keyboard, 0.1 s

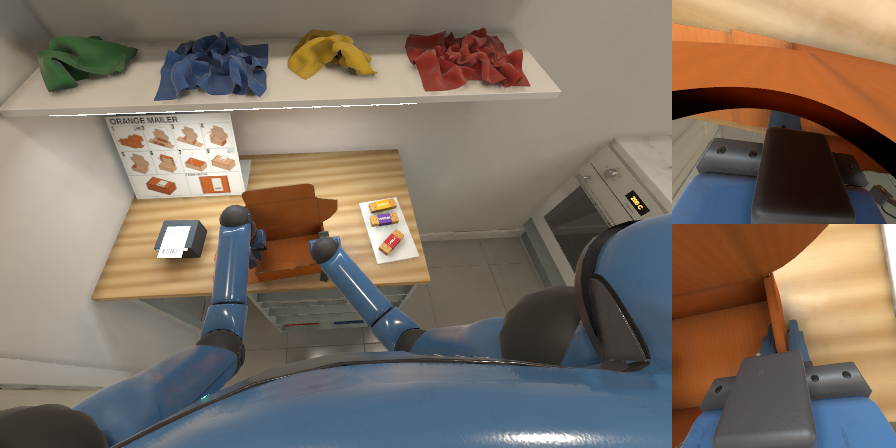R -38 831 440, -5 84 55, 99 -4 15, 16. L -257 810 384, 0 100 1, 99 0 17, 3. Base. Camera 855, 0 85 53, 100 0 0

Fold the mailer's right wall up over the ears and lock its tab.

R> a1 r6 x1 L> a1 r2 x3
